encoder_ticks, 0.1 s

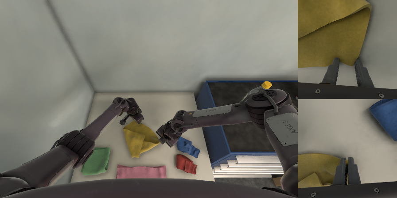R joints 66 24 -124 84 -32 -20 11, 407 -81 841, 14 15 -98, -70 -69 -20, 3. L joints 33 3 -35 37 -36 -51 17, 543 77 817, 9 -8 -99, 70 71 0, 30. Torso joints 942. Base. Head 0 54. Camera 129 0 1642, 58 0 -82, 0 -100 0
2796,2317,641,3003,1680,1817,2175,3,2427,2078,1650,2469,1637,1468,2242,30,942,0,0,2048,2048,2667

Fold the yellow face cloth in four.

2796,2317,640,3003,1681,1817,2174,0,2427,2080,1653,2478,1631,1461,2246,30,942,0,0,2048,2048,2667
